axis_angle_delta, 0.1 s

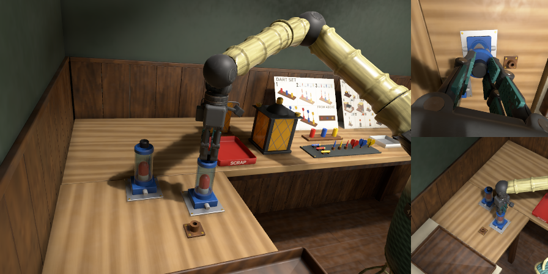R 704 -143 183, 0 0 -100, -10 99 0, 24. Camera 683 576 550, 4 -91 -41, -99 -10 11

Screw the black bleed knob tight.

position: 0.0 0.0 0.0; rotation: 0.00 0.00 -1.00 26.0; gripper: 1.4
